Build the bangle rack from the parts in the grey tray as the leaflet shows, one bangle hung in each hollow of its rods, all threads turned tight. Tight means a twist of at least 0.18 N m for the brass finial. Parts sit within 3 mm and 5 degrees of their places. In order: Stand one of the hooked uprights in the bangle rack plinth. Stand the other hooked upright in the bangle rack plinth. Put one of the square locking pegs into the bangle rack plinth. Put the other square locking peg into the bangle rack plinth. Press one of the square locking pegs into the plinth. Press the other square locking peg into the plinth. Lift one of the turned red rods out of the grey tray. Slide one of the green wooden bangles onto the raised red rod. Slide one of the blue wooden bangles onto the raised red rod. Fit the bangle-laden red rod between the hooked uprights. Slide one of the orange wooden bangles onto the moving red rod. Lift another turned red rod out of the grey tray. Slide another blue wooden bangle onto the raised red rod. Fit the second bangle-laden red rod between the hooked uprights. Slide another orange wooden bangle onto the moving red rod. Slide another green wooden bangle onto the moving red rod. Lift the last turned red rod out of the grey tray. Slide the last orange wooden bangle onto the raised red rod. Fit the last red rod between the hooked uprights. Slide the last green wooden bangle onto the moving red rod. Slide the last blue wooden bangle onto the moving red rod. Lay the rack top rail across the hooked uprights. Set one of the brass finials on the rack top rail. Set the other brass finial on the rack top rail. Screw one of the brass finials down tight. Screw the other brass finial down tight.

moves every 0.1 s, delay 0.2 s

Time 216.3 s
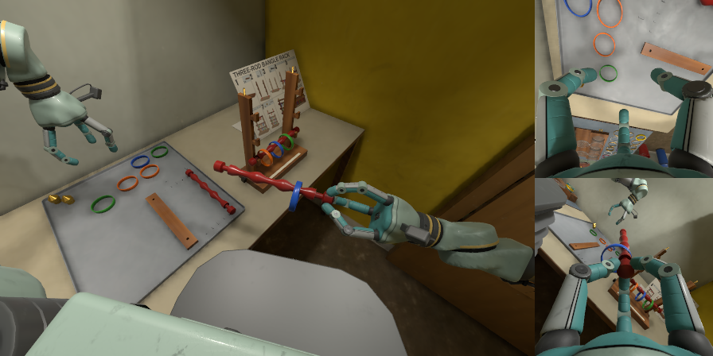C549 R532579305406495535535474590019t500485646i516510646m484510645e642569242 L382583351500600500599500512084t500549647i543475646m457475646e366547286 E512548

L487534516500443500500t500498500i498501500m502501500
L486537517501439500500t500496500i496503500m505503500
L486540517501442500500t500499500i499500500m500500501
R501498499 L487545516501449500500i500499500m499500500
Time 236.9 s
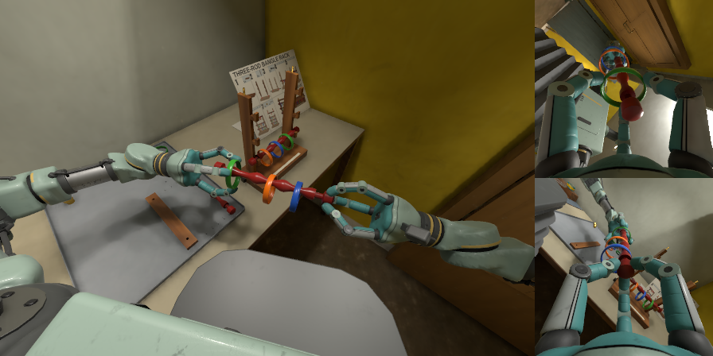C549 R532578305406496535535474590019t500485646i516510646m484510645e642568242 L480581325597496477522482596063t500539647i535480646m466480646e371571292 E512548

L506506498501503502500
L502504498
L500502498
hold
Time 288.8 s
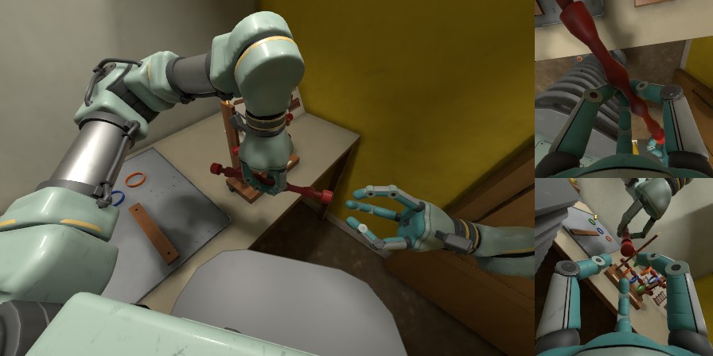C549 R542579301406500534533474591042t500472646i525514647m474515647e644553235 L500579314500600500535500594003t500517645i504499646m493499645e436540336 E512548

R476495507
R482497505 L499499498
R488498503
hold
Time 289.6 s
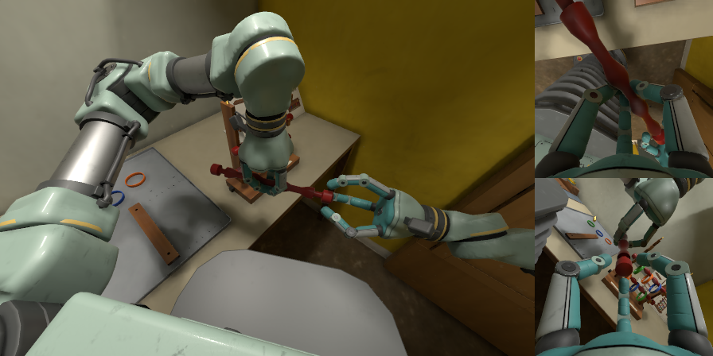C549 R531576305406501533532474591042t500472646i525514647m474515647e642556246 L500579314500600500535500594003t500517645i504499646m493499645e436540335 E512548

R498499500
hold
hold
R498499499
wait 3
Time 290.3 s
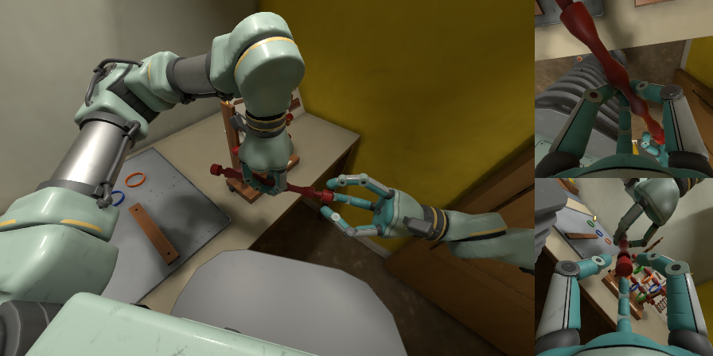C549 R531577305406501534532474591042t500472646i525514647m474515647e642556247 L500579314500600500535500594003t500517645i504499646m493499645e436540335 E512548

R499497499
R499496499
hold
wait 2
Rt500503501i496498500m504498500
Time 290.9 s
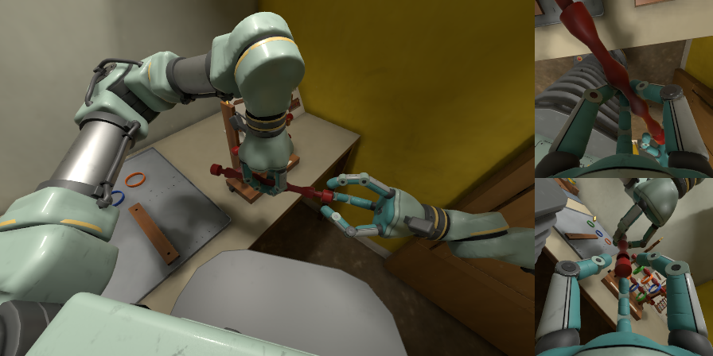C549 R531576305406501534532474591042t500472646i525514647m474515647e642556247 L500579314500600500535500594003t500517645i504499646m493499645e436540335 E512548

Rt500504501i495497500
Rt500505500i495497500m504497500
Rt500506500i495497500m504497500
Rt500506500i495497500m504497500
Rt500505500i495497500m505498500
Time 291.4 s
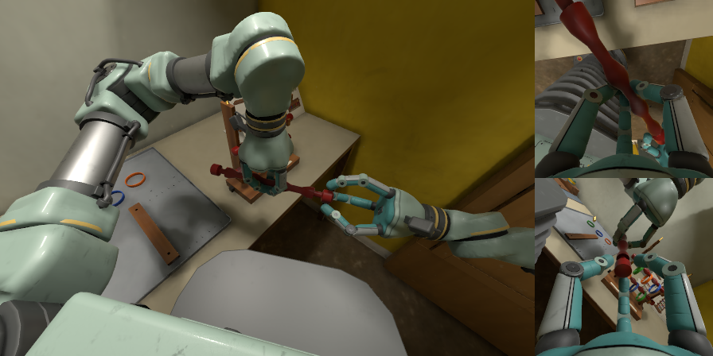C549 R531576305406501534532474591033t500476647i521512647m478513647e642556246 L500579314500600500535500594003t500517645i504499646m493499645e436540335 E512548

Rt500506500i495497500m505498500
Rt500501500i497499500m501500500
Rt500510495i487493493m512493494
Rt500519489i476486484m523486485
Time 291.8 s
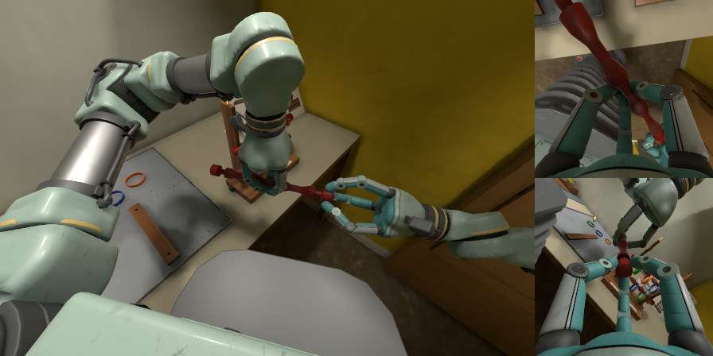C549 R531576305406501534532474591023t500482647i517509648m482511647e642556246 L500579314500600500535500594003t500517645i504499646m493499645e436540335 E512548

Rt500525485i469482476m531482477
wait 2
Lt500498499i493502496m507501496
Lt500510501i510493501m492492501
Lt500521502i525484502m474482502
Lt500522501i529482501m469480501
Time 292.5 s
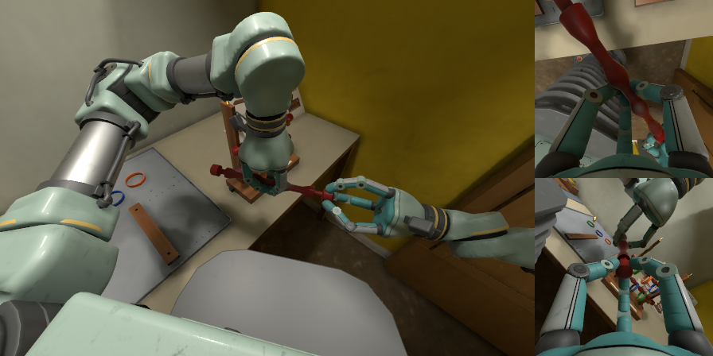C549 R531576305406501534532474591019t500484646i515508646m483510646e642556247 L500579314500600500535500594003t500517645i504500646m493499645e436540335 E512548

Lt500518500i527484500
Lt500510500
hold
L499498499
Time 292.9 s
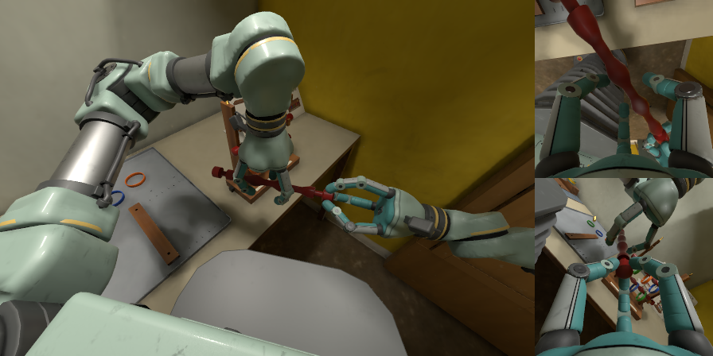C549 R531576305406501534532474591019t500484646i515508646m483510646e642556247 L500579314500600500535500594061t500541646i531483647m466481647e436540335 E512548

L499493499
R499499499500500501500 L499487499
R499499499501500502500 L497478499
R499499499501500503500 L494471500e497482496
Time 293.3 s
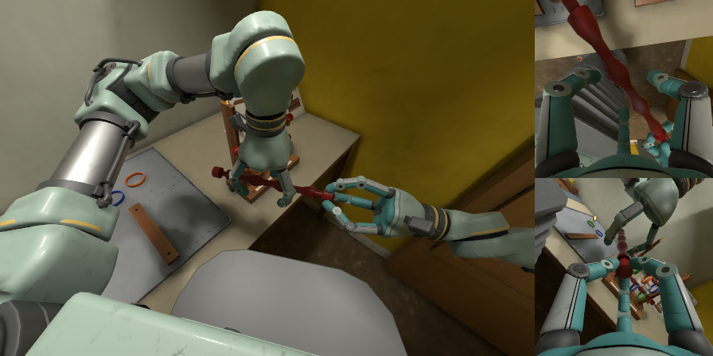C549 R531576305406501534532474591019t500484646i515508646m483510646e642556247 L500578314500600500535500594074t500545647i539478647m461478646e436539335 E512548

R499499499501500503500 L481471505
R498499499501500504500i470484478m529481479 L466476510
R498499499502500504500 L447485517
R497499499502500504500 L433493521
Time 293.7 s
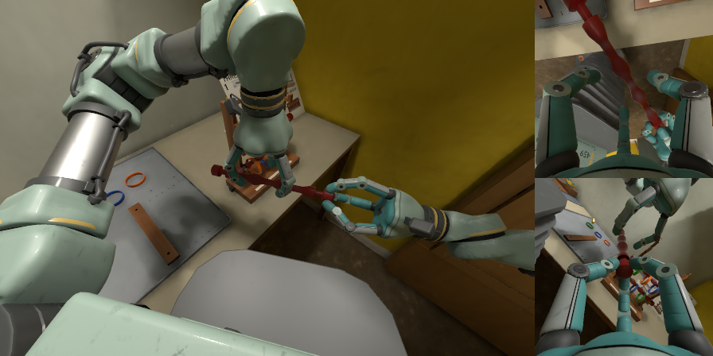C549 R531576305406498533533475591019t500484646i515508646m483510646e641557246 L498570314500600501535499594075t500545647i539478647m461478646e434533334 E512548

L425498524
R498498499501500502500 L424500525
L425503525500503500500
R500499499 L428508526500506501500
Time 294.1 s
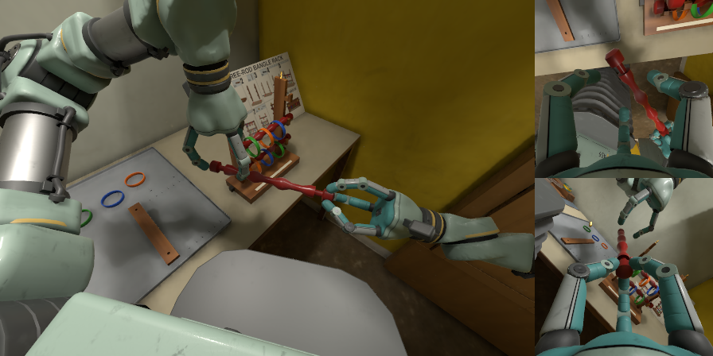C549 R531576305406494533534475591019t500484646i515509646m483510646e641560246 L477566322501600500535500594075t500545647i539478647m461478646e411531326 E512548

L431517527500512501500
L434525528500517501500
L436532529500522500500
L437535530500524500500
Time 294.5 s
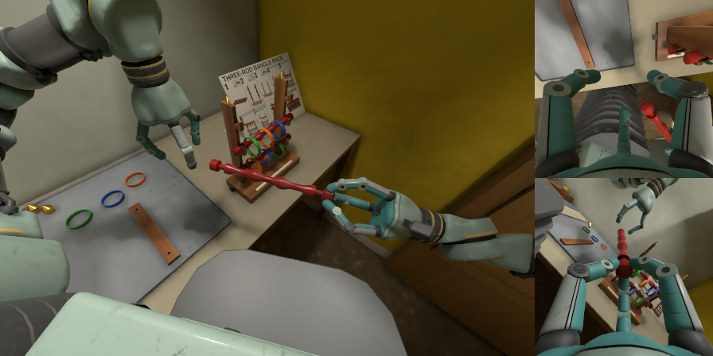C549 R531576305406493533534474590019t500484646i515509646m483510646e642561246 L451569332501600500541500591075t500545647i539478647m461478646e387533312 E512548

L437537530501526500500
L438537530501526501500
L438537530501526501500
L439537530501526501500
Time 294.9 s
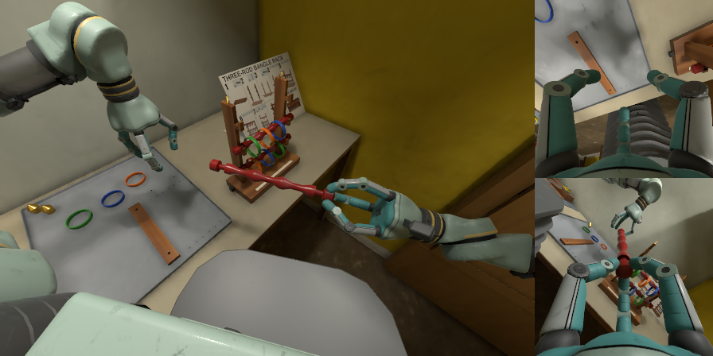C549 R531576305406493533534474590019t500484646i515509646m483510646e642561246 L428581343501600499564500577075t500545647i539478647m461478646e375539300 E512548

L438538530501526501500
L439538530501524500500
L442541529501520500500
L445545527501515500500
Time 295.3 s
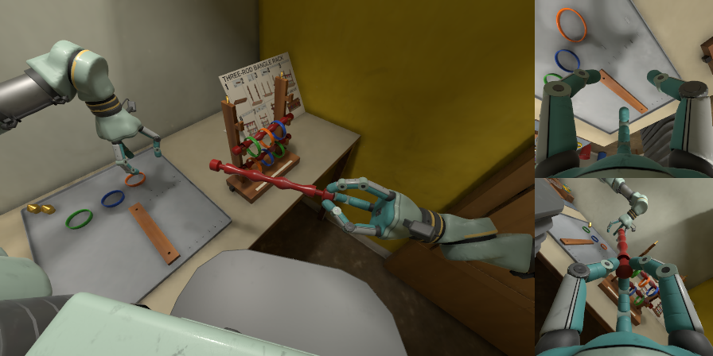C549 R531576305406493533534474590019t500484646i515509646m483510646e642561246 L406595354500600499585500553075t500545647i539478647m461478646e370545294 E512548

L451549524501509501500
L457549521501505501500
L468541517
L478529512
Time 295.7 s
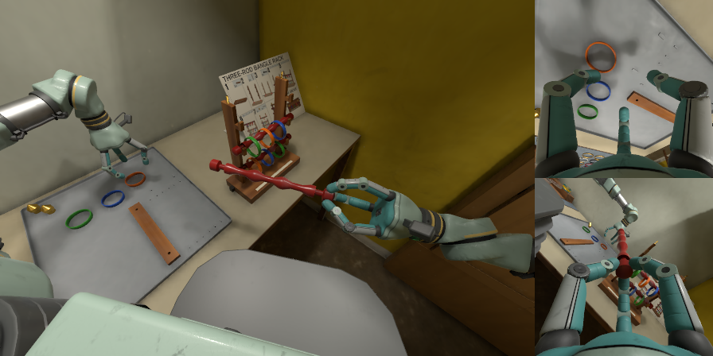C549 R531576305406493533534474590019t500484646i515509646m483510646e642561246 L385612364501600499594500535075t500545647i539478647m461478646e371549295 E512548

Rt500523487i470484477 L489515506
hold
hold
hold
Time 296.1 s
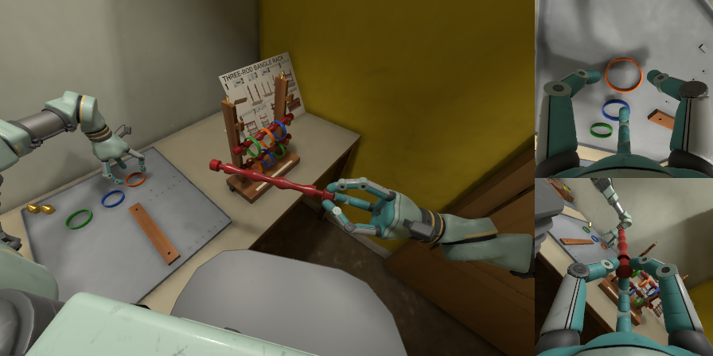C549 R531576305406493533534474590019t500484646i515509646m483510646e642561246 L376624369500600499594500533075t500545647i539478647m461478646e374554299 E512548

hold
hold
hold
L501497499
R502498498 L502497500
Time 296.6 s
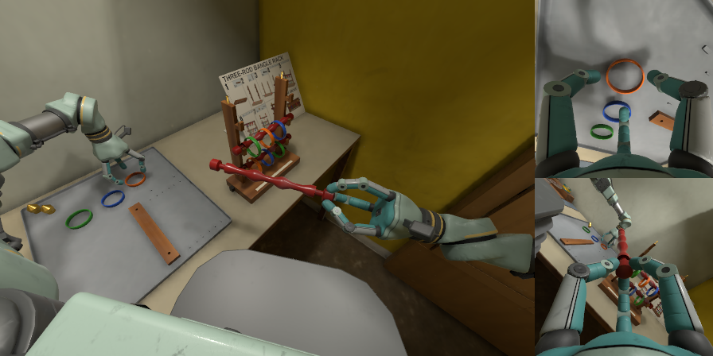C549 R531576305406493533534474590019t500484646i514509646m483510646e642561246 L375625369500600500594500533075t500545647i539478647m461478646e374554299 E512548

hold
hold
R501499499
hold
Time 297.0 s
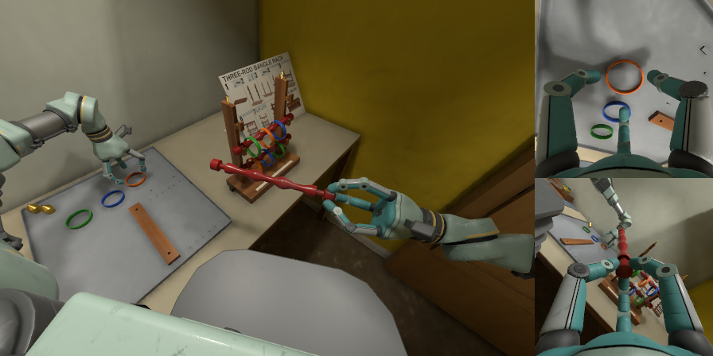C549 R532575305406493533534474590019t500484646i514509646m483510646e642560246 L376624370500600500594500533075t500545647i539478647m461478646e374554300 E512548

hold
R500499499500500500500 L501504498
L501510498
R500499499499500499500 L502516498
L502517499501499500500
L501515499
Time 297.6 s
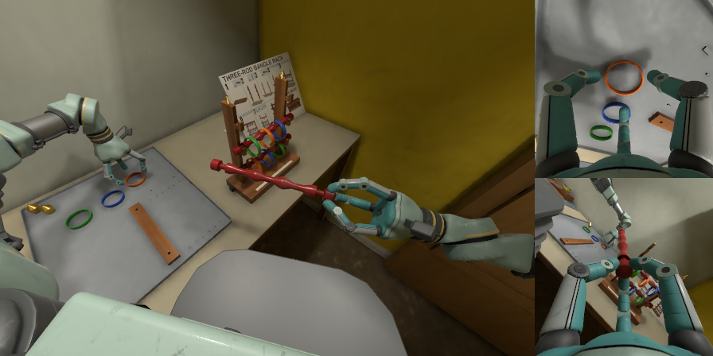C549 R532576305406493533534474590019t500484646i514509646m483510646e642560246 L376626369500600499595500533075t500545647i539478647m461478646e374554300 E512548

L500511499
L500506499
hold
hold
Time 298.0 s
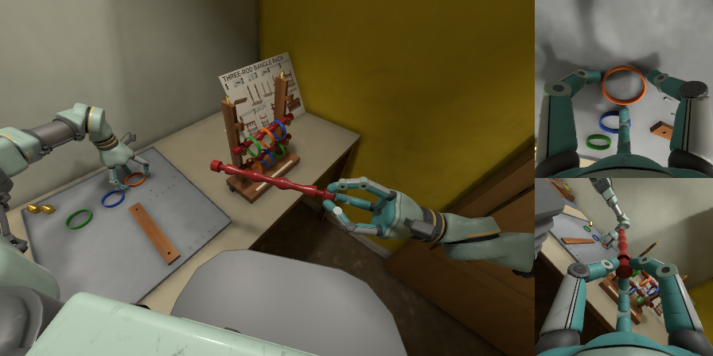C549 R531576305406495533534475591019t500484646i514509646m483510646e642560246 L376632369500600500594500533075t500545647i539478647m461478646e375557300 E512548

hold
Lt500496500i496502500m504502500
Lt500495500
Lt500495500i496502500m504502500
Lt500495500i496502500m504502500
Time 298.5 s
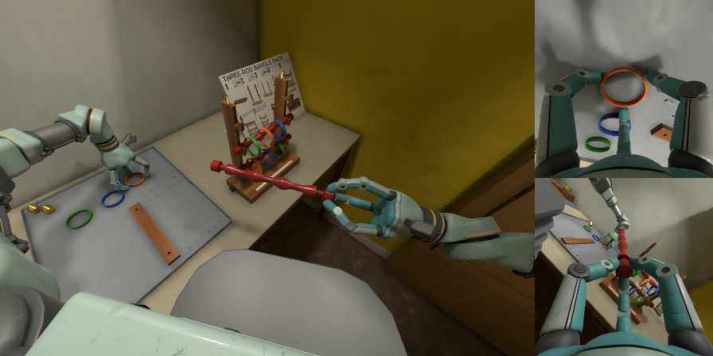C549 R531576305406495533534475591019t500484646i514509646m483510646e642560246 L376633369500600500594500533071t500543647i538478647m462478646e375557300 E512548

Lt500495500i496502500m504502500
Lt500498500i498501500m502501500
Lt500495499i493504499m506504499
Lt500492497i489507497m511506497
L501497499t500491498i488507497m512507497
L501491499
L502483498500500499500t500492498
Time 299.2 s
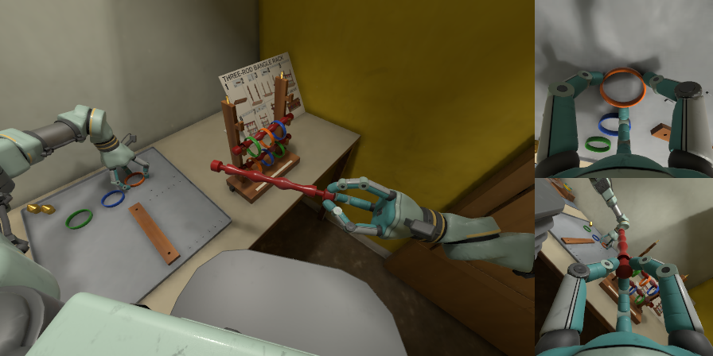C549 R532576305406495533534475591019t500484646i514509646m483510646e642560246 L376633369500600500594500533064t500539647i535480647m465480646e375557300 E512548

L506471496498499496500
R501498498 L514461492494496490500
L528457486489492480500
L541458479483489471500
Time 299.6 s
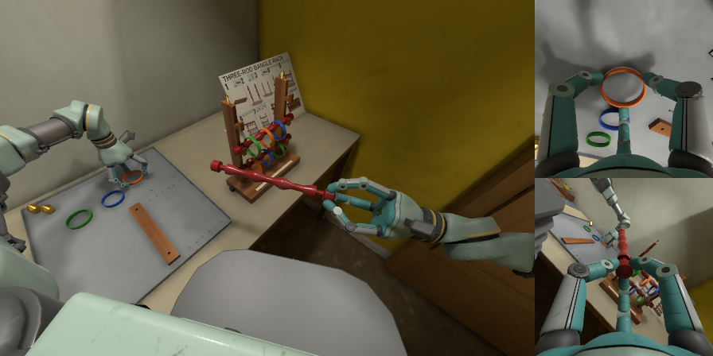C549 R531576305406495533534475591019t500484646i514509646m483510646e642560246 L377628369501600500594499534063t500538646i535480647m466480646e374555300 E512548

L552461474479486463500
L558463472477484459500
R500499499 L560464470476483457500
L561465469476483457500
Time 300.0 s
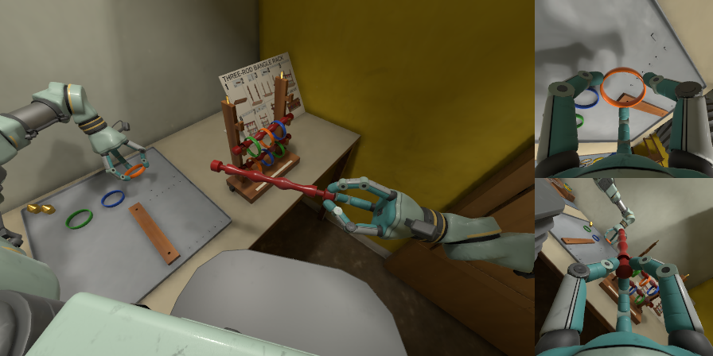C549 R532575305406495533534475591019t500484646i514509646m483510646e642559246 L390614362533593484585478547063t500538646i535480647m466480646e375552301 E512548

L560465468476484457500
L561466468476484457500
L561467468476483457500
L561467468476483458500
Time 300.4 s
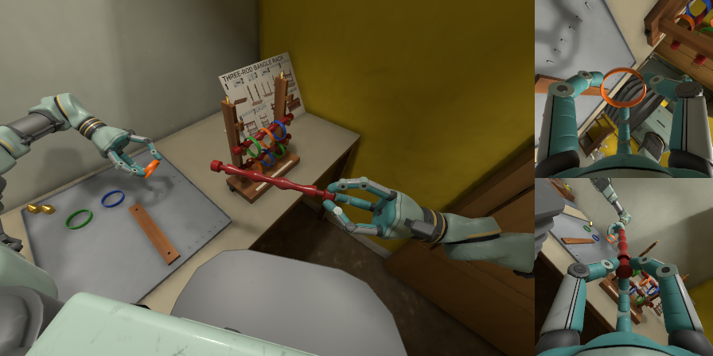C549 R532575305406495533534475591019t500484646i514509646m483510646e642560246 L413601352578557473556458571063t500538646i535480647m466480646e373557297 E512548

L560467468476483458500e484505469
L561467468476484459500
L559472470478485463500
L557477472481487469500
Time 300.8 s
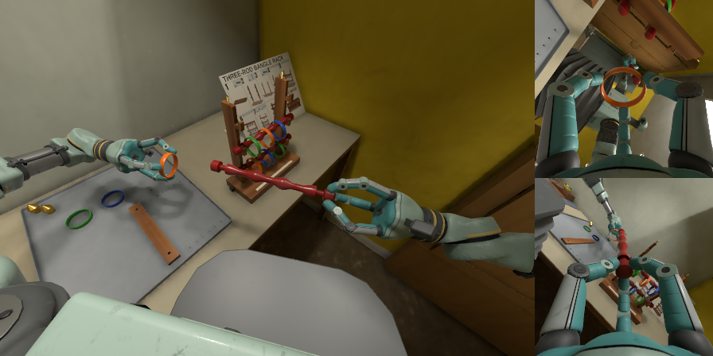C549 R532575305406495533534475591019t500484646i514509646m483510646e642560246 L435588341598504482518462591063t500538646i535480647m466480646e367561286 E512548

L546485478486490479500
L534492484492495489500
L519496491497498496500
hold
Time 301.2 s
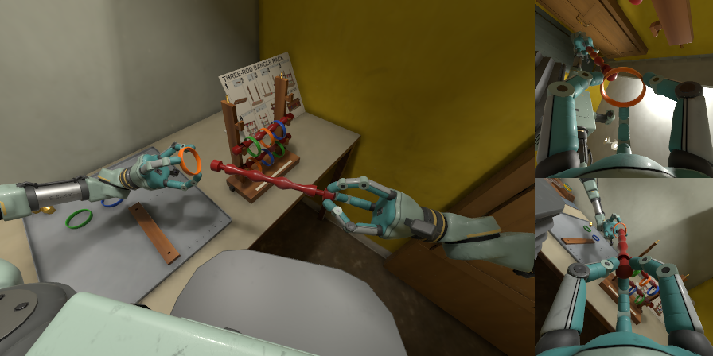C549 R532575305406495533534475591019t500484646i514509646m483510646e642559246 L454578332593463501491482598063t500538646i535480647m466480646e365564282 E512548

hold
hold
hold
hold
hold
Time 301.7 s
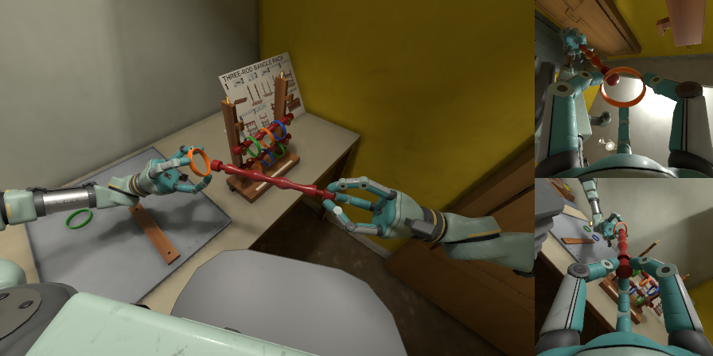C549 R532575305406495533534475591019t500484646i514509646m483510646e642559246 L459577330591459504489486598063t500538646i535480647m466480646e365565282 E512548

L500499499
hold
Rt499522487i469484477m530483479
L500499498
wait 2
L507499497
L515499494
L529499489
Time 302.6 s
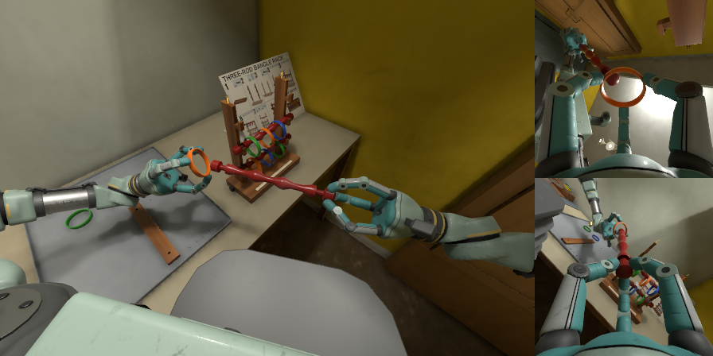C549 R532575305406495533534475591019t500484646i514509646m483510646e642559246 L459577330591460504489485598063t500538646i535480647m466480646e365565282 E512548

L539499485
L547499482
L549499482
L550499481m511505498e517519522
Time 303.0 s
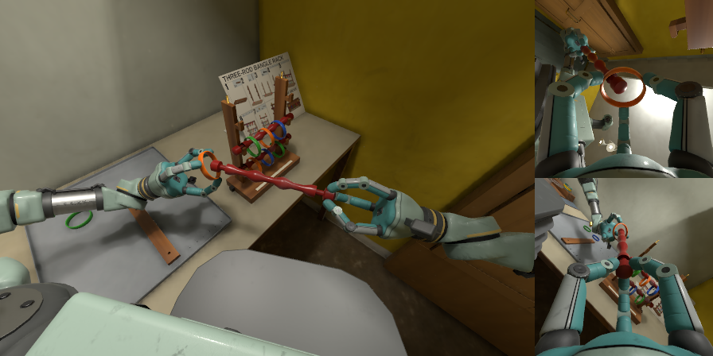C549 R532575305406495533534475591019t500484646i514509646m483510646e642559246 L468577328591459504489485598063t500538646i535480647m466480646e367567285 E512548

L549499481e521521524
L549499481e523523524
L549499481e525527523
L549499482e528529523
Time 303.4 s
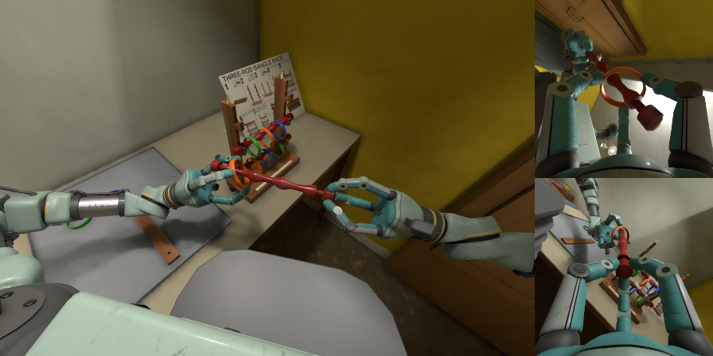C549 R531575305406495533534475591019t500484646i514509646m483510646e642560246 L485577321591459504489485598063t500538646i535480647m466480646e372574292 E512548

L547500482500502501500
L543501485500507502500
L537503488500512503500
L528504493501515503500
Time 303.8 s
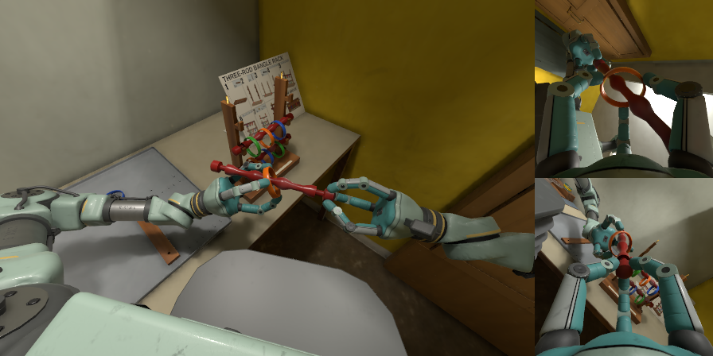C549 R531576305406494533534475591019t500484646i514509646m483510646e642560246 L503577315591459504490486598063t500538646i535480647m466480646e382584300 E512548

L520505495501516504500
L511505497501512503500
L505505498501507502500
L502504498500503501500
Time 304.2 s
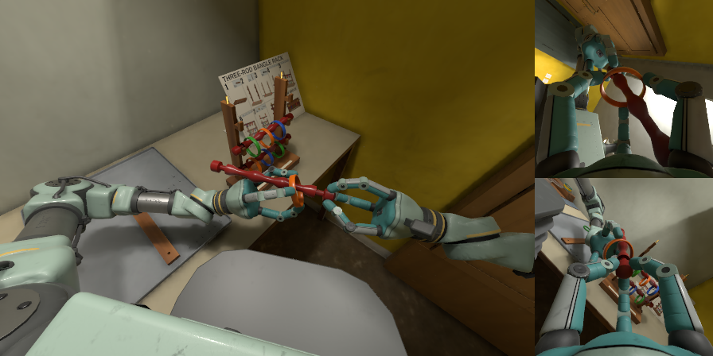C549 R531576305406494533534475591019t500484646i514509646m483510646e642560246 L514579312592462488506485599063t500538646i535480647m466480646e392585310 E512548

L500503498
hold
hold
hold
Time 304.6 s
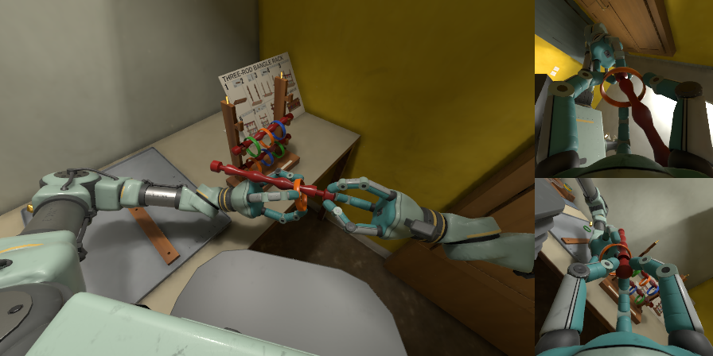C549 R531576305406494533534475591019t500484646i514509646m483510646e642560246 L516581311592464482513485598063t500538646i535480647m466480646e394583313 E512548

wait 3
L499499499
hold
hold
Lt500496500i494503499m506503499
Lt500500499i499500500m501500500
Rt499522488m529482479 Lt500501500i501499500m499499500
Lt500502500i502499500m498499500
Lt500502500i502499500
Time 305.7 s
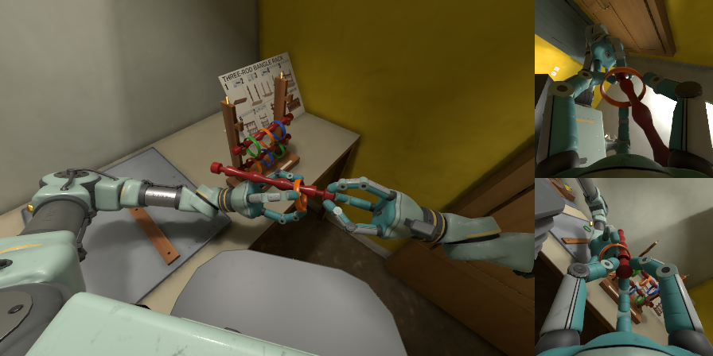C549 R531576305406495533534475591019t500484646i514509646m483510646e642559246 L515581311592464482513485598064t500539647i535480647m465480647e394583313 E512548

Lm499499500
hold
Rt499522488 L499498499t500501500
Rt499522488
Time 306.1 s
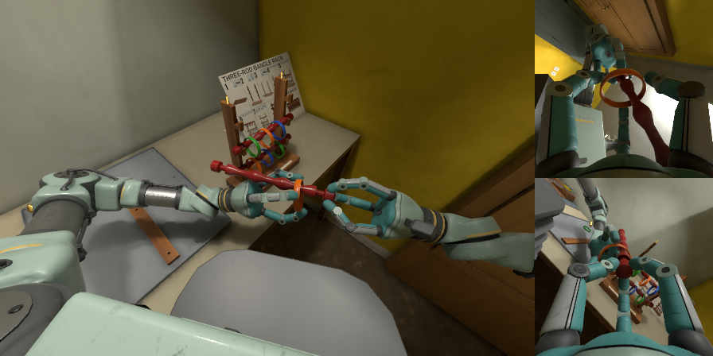C549 R531576305406495533534475591019t500484646i514509646m483510646e642560246 L515582311592464482513485598069t500542646i537478647m463479647e394583313 E512548

Rt499522488
Rt499522488
Rt499522488
Rt499522488
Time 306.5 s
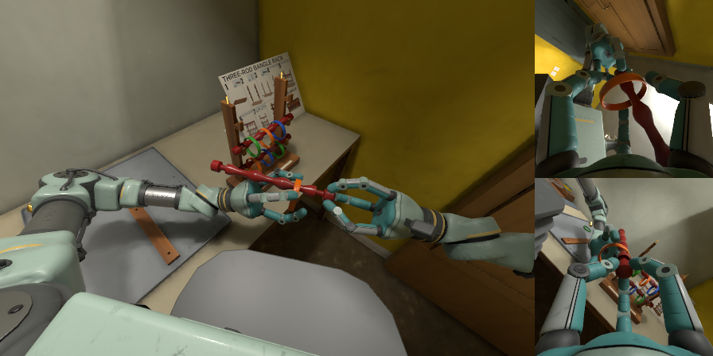C549 R531576305406494533534475591019t500484646i514509646m483510646e642560246 L515581311592464482513485598070t500542646i537478647m463478647e394583313 E512548

Rt499522488 Lt500503500i502499500m498499500
Rt499522488
Rt499522488
Rt499522488m530483479
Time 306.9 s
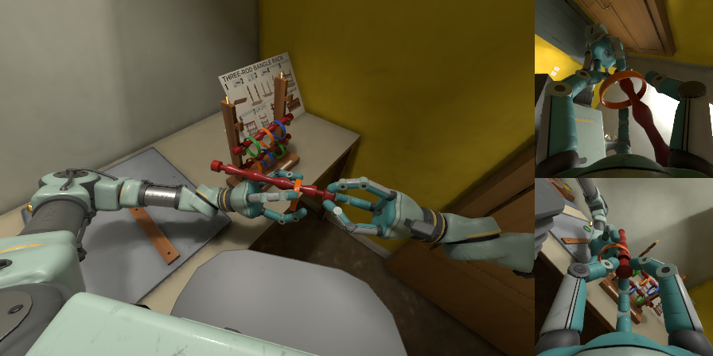C549 R531576305406494533534475591019t500484646i514509646m483510646e642560246 L515581311592464482513485598071t500543646i538478647m463478647e394583313 E512548

Rt499522488i470484477
Rt499522488
Rt499522488
Rt499522488
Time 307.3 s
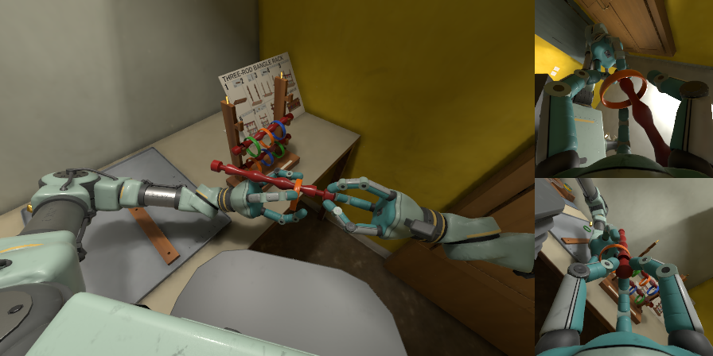C549 R531576305406494533534475591019t500484646i514509646m483510646e642560246 L515581311592464482513485598074t500545646i539477647m462477647e394583313 E512548

Rt499522488
Rt499522488
Rt499522488 Lt500506500i505497500m494497500
Rt499522488 L500500499
Rt499522488 L498502500
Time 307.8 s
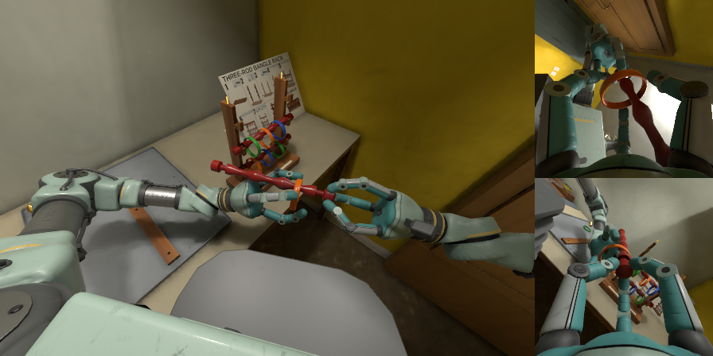C549 R531576305406494533534475591019t500484646i514509646m483510646e642560246 L515581311592464482513485598075t500545646i539477647m461477647e394583313 E512548

Rt499522488 L494504501
Rt499522488 L485505503
Rt499522488 L473506506e484488492
Rt499522488 L459507510e476483486
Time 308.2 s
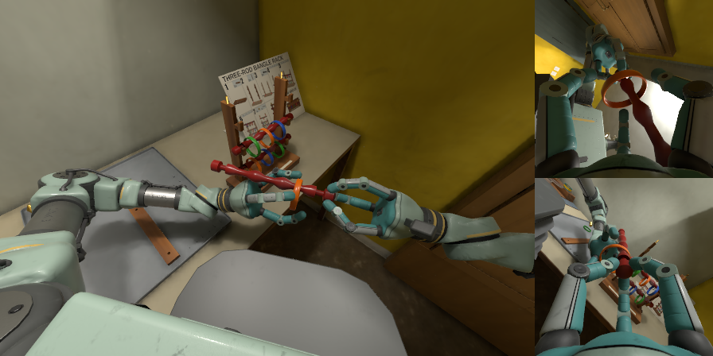C549 R531576305406494533534475591019t500484646i514509646m483510646e642560246 L514582311592464482513485598086t500551646i544475647m456475647e394583312 E512548

Rt499522488 L446508514e470479480
Rt499522488 L436508515501500500500e467479474
Rt499522488 L430508516502501502500e467476472
Rt499522488 L428508515506503507500e469472472
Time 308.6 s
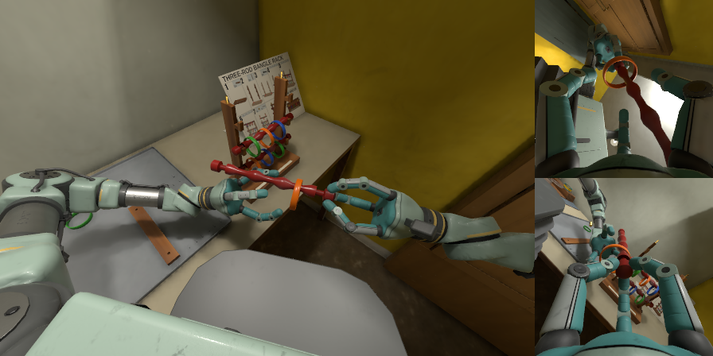C549 R531575305406494533534475591019t500484646i514509646m483510646e642560246 L499586316592465483513485598086t500551646i544475647m456474647e386578307 E512548

Rt499522488 L427507512511506514500
Rt499522488 L427507509516508521500
Rt499522488 L426506506520510528500
Rt499522488 L426507505523512532500
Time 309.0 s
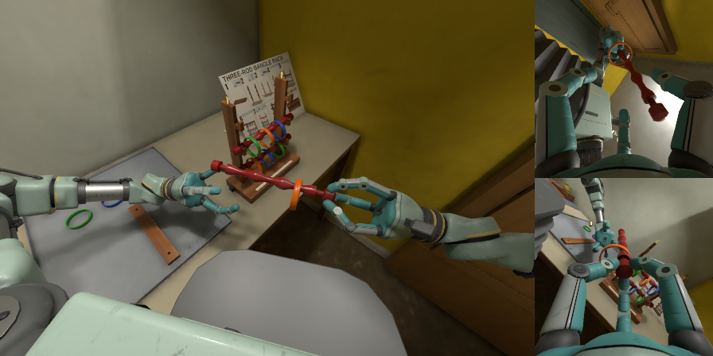C549 R532576305406495533534475591019t500484646i514509646m483510646e642560246 L474589321594476476519478596086t500551646i544475647m456474647e374568297 E512548

Rt499522488 L426506504524513534500
Rt499522488 L427507504525513534500
Rt499522488 L428507504525512534500
Rt499522488 L428507503525512534500
